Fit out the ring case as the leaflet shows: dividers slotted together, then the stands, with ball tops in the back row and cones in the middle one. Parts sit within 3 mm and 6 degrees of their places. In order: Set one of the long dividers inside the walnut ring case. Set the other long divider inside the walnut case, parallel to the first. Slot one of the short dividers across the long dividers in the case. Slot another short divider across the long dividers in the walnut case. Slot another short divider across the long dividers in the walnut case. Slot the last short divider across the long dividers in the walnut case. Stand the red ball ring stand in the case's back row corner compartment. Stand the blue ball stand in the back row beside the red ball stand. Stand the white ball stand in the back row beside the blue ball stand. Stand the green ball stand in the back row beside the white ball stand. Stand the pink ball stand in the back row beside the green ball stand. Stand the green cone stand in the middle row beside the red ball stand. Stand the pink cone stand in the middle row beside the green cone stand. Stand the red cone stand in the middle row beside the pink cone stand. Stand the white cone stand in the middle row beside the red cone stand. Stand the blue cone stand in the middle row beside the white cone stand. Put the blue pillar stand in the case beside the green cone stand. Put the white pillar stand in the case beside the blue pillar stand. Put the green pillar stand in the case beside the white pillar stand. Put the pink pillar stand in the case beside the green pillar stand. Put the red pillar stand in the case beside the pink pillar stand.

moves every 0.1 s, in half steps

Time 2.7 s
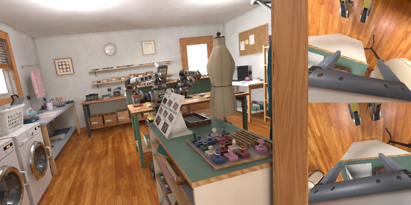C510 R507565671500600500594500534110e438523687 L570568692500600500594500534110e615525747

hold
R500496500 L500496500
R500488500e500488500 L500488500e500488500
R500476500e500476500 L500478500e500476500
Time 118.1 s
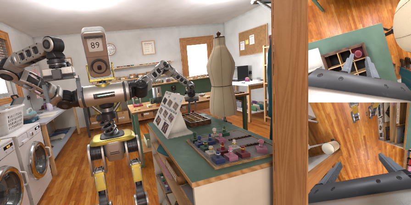C510 R406517433500600500597500523110e340478456 L574587630509594533596501472034e516493588

L506480400494504501500
L505496391492506501500
L503500391491506503500
L503502391491506503500e513474468
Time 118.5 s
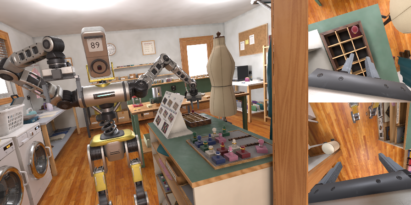C510 R406517433500600500597500523110e340478456 L575584607509595529595501468034e518483579

L503502391491506503500e513480470
L505502391491506503500e513484468
L504502389493506503500e515488468
L504502389493506503500
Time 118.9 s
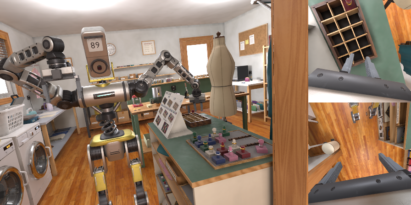C510 R406517433500600500597500523110e340478456 L575585582508597523593501464034e522478571

L503502391491506503500
L503500391491506503500
L503500391491506503500
L503502391491506503500e522506475
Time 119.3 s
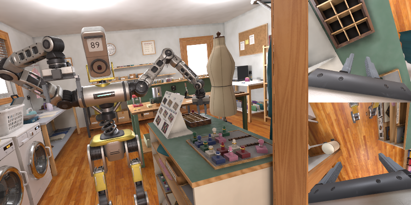C510 R406517433500600500597500523110e340478456 L576585558507598517591500460034e526477563

L505500391491506503500e522510477
L505500391491506503500e524512474
L503500391493506503500e527516472
L503500391493506505500
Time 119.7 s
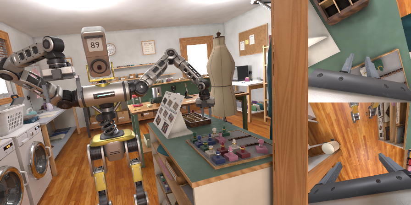C510 R406517433500600500597500523110e340478456 L577585534506599512590500456034e531480557

L503502391491506505500
L501502393491506503500
L497500392493506503500
L485500392491506503500
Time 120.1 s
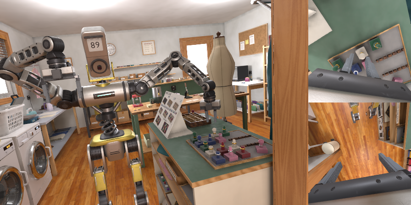C510 R406517433500600500597500523110e340478456 L576585509503600506587501451034e538486549

L469500400491506503500
L445500416493506503500
L421500435493506503500e503498484
L408506457
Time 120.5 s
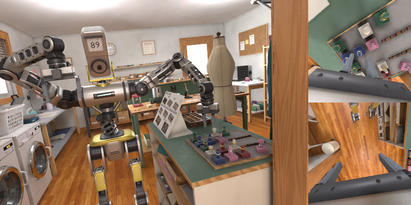C510 R406517433500600500597500523110e340477456 L565585491501600502585500448034e541488544

L409512473496502501500
L437524486498502502500
L471530493
L490522496
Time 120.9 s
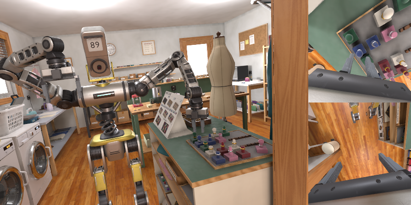C510 R406517433500600500597500523110e340477456 L551590487501600500585500447034e540486540

hold
hold
hold
hold
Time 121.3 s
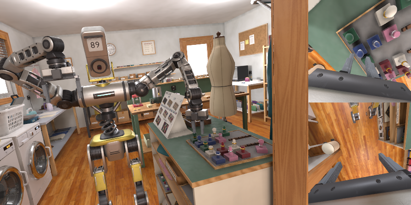C510 R406517433500600500597500523110e340477456 L550591487500600500585500447034e541487539

L502512500500502500500
L502524500500506500500
L502536498500506500500
L502542500500506500500
